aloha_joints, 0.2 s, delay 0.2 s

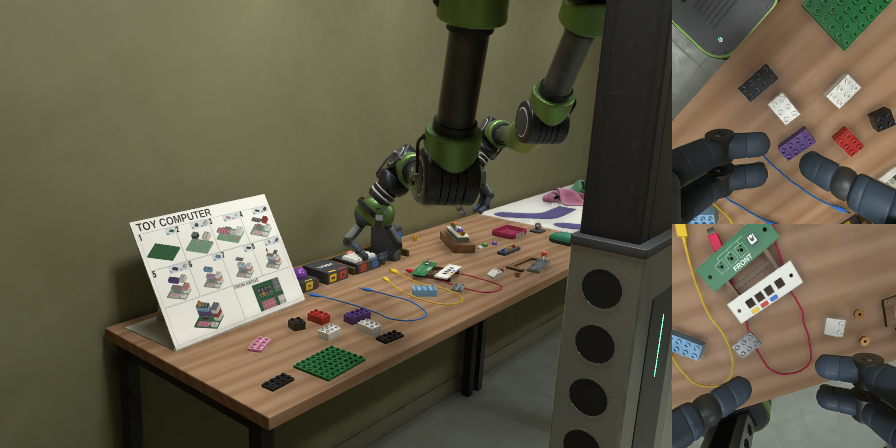R joints 42 29 56 34 -102 64, 509 -526 199, -1 -3 -100, -24 -97 4, 42, tips 0 -30 130, 12 29 131, -12 29 131. L joints -43 11 79 -40 -85 -95, 464 -39 179, 0 0 -100, 76 65 0, 19, tips 0 19 129, 12 -18 131, -12 -18 131. Torso joints 844. Base. Camera -494 1161 672, 64 -72 -26, -74 -67 2
[-0.748, 0.185, 1.375, -0.698, -1.489, -1.653, 0.15, 0.000, 0.019, 0.129, 0.012, -0.018, 0.131, -0.012, -0.018, 0.131, 0.726, 0.498, 0.981, 0.591, -1.784, 1.124, 0.33, 0.000, -0.030, 0.130, 0.012, 0.029, 0.131, -0.012, 0.029, 0.131, 0.844, 0.000, 0.000, 0.000]

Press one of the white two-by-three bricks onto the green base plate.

[-0.748, 0.185, 1.374, -0.698, -1.489, -1.653, 0.16, 0.000, 0.019, 0.129, 0.012, -0.018, 0.131, -0.012, -0.018, 0.131, 0.798, 0.398, 1.139, 0.649, -1.508, 1.588, 0.33, 0.000, -0.030, 0.130, 0.012, 0.029, 0.131, -0.012, 0.029, 0.131, 0.844, 0.000, 0.000, 0.000]
